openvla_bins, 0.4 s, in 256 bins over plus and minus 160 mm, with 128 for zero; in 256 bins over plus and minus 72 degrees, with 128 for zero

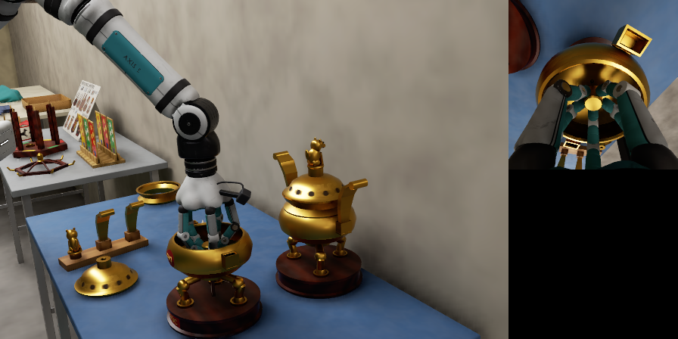R -88 149 1081, 7 96 28, -100 6 4, 24, tips 0 -20 146, 19 -7 146, 12 16 146, -12 16 146, -19 -6 146. Base. Camera 587, -6 -96 -28

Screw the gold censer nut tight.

128 128 127 128 124 127 42 128 120 132 140 122 134 135 137 135 122 138 134 116 124 134 128 128 128
